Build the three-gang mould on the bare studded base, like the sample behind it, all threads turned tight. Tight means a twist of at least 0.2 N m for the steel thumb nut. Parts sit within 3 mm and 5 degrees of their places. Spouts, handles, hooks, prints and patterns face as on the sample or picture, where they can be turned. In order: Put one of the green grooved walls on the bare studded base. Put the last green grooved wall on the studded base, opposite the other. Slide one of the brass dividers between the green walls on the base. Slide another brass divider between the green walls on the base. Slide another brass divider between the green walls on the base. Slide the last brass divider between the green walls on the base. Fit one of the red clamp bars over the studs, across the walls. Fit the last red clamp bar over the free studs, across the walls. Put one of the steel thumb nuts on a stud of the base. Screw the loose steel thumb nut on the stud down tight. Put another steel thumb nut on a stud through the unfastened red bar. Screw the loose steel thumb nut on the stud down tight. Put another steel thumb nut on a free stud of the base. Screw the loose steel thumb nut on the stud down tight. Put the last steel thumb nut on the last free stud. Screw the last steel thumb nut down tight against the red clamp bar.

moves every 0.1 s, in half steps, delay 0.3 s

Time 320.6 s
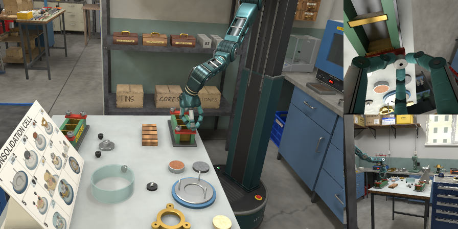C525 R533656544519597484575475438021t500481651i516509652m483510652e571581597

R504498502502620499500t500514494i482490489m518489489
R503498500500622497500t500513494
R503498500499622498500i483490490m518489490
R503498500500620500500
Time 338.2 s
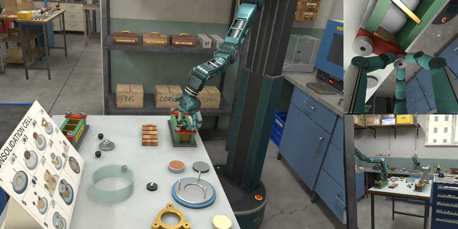C525 R533656543524597502597476509021t500480651i515509651m484509652e572584599

R502498506502620499500i475486483m527484481
R502498503502620499500t500519490
R502498503502620499500m527484481
R502498503499622498500
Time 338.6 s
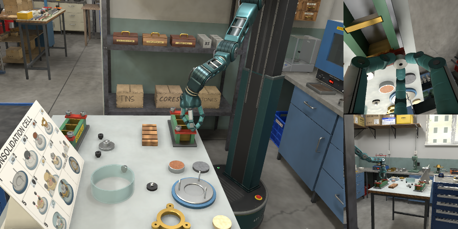C525 R533656543517597482568475431020t500481651i515509651m484509652e570581596

R504498502499622498500i474486483m527484481
R504498502499620498500m527484481
R503498500499622498500t500520490
R503498500499622498500i474486482
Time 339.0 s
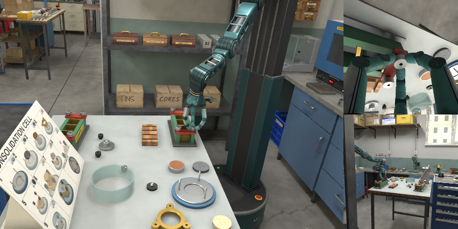C525 R534656543497597476490476404020t500481651i515509651m484509652e568577594

R502498499499624498500
R502498499499622498500
R502498499497622500500
R499498498497624500500
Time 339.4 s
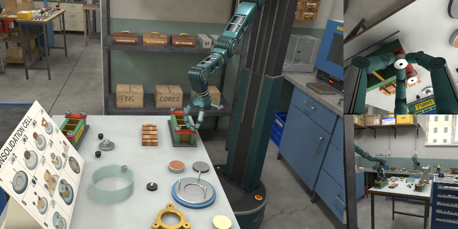C525 R534656543479597487419475446020t500481651i516509651m484509652e567576594

R499498496496624501500t500519490i473485482m525485482
R498498497496624501500
R496498495496626501500
R493498491497624502500i471484481m520489487
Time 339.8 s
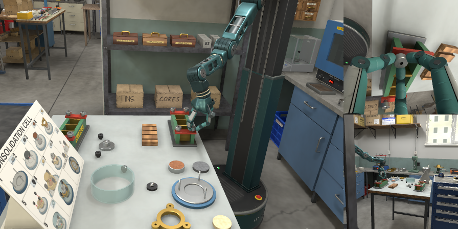C525 R534656544477597508407475527020t500481651i517510652m485508651e567578596

R489498489498624504500m516491489
R485500491498624504500i470482479m516491490
R482500493496624505500i469482479m514493491
R478498494496598505500t500510496i482489491m506497497
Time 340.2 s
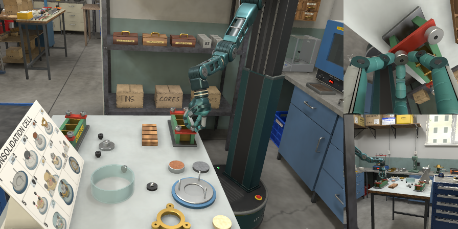C525 R535656544492597524462475589019t500480651i519511653m490506649e569583599

R471498495498552507500t500499500i499500500m496502502
R468498497498518507500t500497501i503502501m493504503
Rt500498500
Rt500500499i502501499m498501500
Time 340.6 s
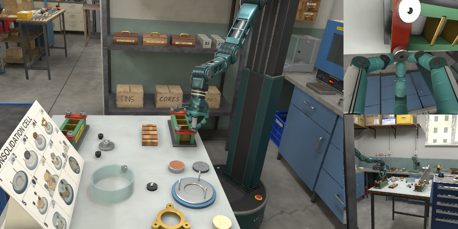C525 R538656543511597523533474591012t500481651i518510653m497502646e571585600

Rt500499499m502499498
R497500500t500498500i503502500
R498500497500500503500m505497497
R498500497500476503500t500499500m505497497
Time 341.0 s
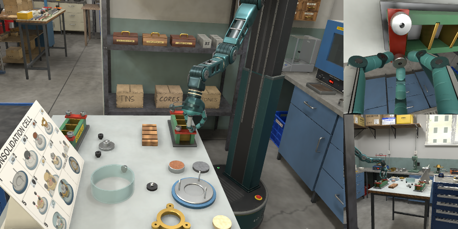C525 R533656544510597522537475590028t500476651i521512653m483510651e571585600

R500500497500430500500m506497497
R500500497500398500500t500501500
R499498498500386500500t500503500m506497497
R499498498497384500500
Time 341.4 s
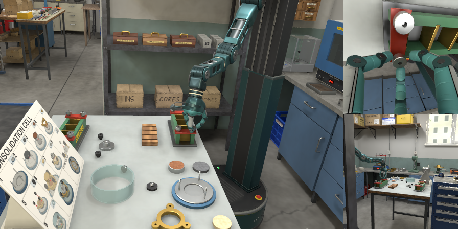C525 R534656544506597524526475593030t500474651i523513653m485509650e571585600

R500498497497384500500m506497497
R500498500499384498500t500497501i494497499m495503503
R499498498499386498500
R500500497499410498500m494503503
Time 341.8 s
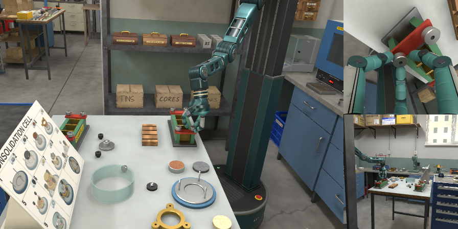C525 R534656544487597522450475583028t500476651i523513653m486508649e569583599

R502500499499454498500t500505498i494496497m504498498
R502498499499504498500t500518492i480488488m520488488
R500498500500546500500t500528485i468481475m533481476
R502498499500568500500t500527484i465480471m534480472
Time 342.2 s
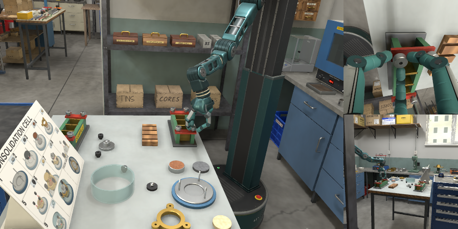C525 R534656543477597508408475531030t500473652i519511652m481511652e568580597

R500498497500574500500m532481474
R499498496500576500500t500526486
R498498497500576500500t500525486
R499498498498576501500t500524487m533481473
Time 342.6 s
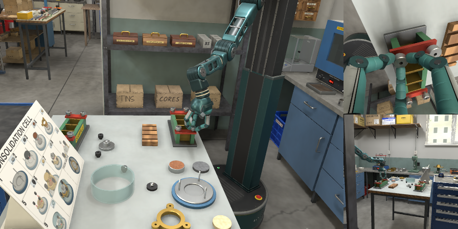C525 R534656544481597515423476559020t500480649i516509651m486508650e568581598

R497498500500578503500
R497498500501568502500
R493500498500546503500m531483474
R493500498500532503500
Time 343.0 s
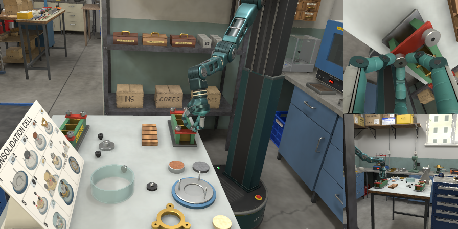C525 R534656543492597523464476590020t500481649i517510651m486508650e569583599

R496500498501526502500
R497500500500526500500m533482472
R497500500500526500500
R500500500500496500500m534482472
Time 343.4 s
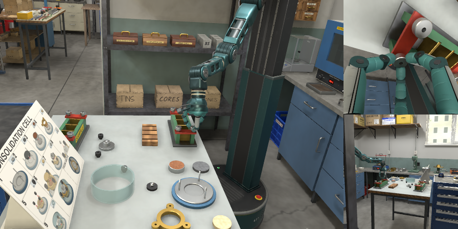C525 R534656543499597524494476597020t500481649i516509651m486508651e570584600

Rm534482472
Rm534482472
Rm534482472
Rm534482471
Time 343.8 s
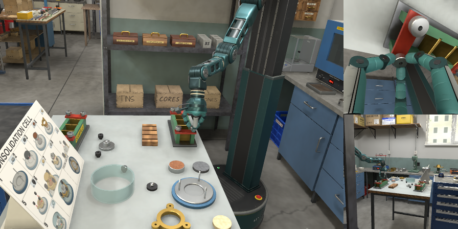C525 R534656543500597523498477597020t500481649i516509651m485508651e570585600

R499500498501506502500m534482471
R498500497503524500500m534482471
R496502495504544502500i465481472m535482471
R496502495501556502500i465481472m534482471
R492500496500558503500t500520490i470484479m529486479
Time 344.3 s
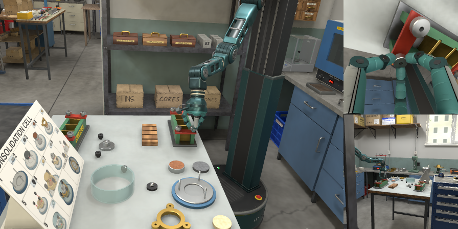C525 R534656543500597523499477597020t500481649i516509651m485509651e570584600

R492500499501540502500t500507497i486492493m511495494
Rt500498500i499499499m499501500
R496498498t500497500i500500499m499500500
R499498498t500497500i501501499m500500499
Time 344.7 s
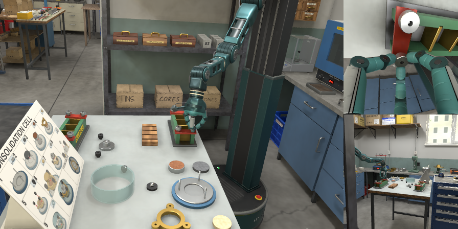C525 R534656543508597523532476592019t500482649i518510652m486508650e571584600

Rt500497500i502501499m500500499
Rt500499500i501501500
Rt500501500
Rt500502500
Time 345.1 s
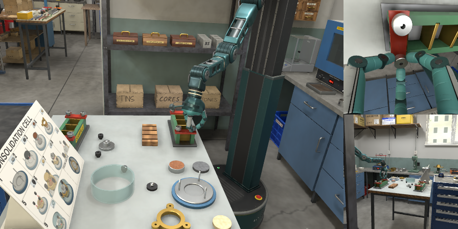C525 R533656543509597523539475589025t500479649i518510651m482510652e571584599

R498496501m502499499
R500476500
R501452502498500501500t500499500i501501500m501499499
R506444508491500505500t500491502i508505501m491505501
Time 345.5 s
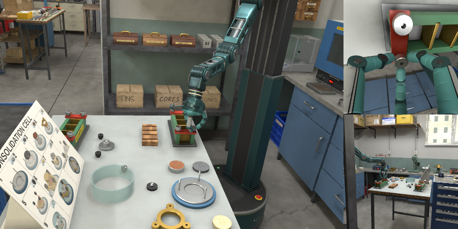C525 R533656543509597523539475589026t500479649i519511651m482511651e571584599

R512448519483500511500t500490502i509505501m489506502
R515450526478500514500t500491502
R520448533472500516500t500495501m495503501
R526446540466500521500t500497501
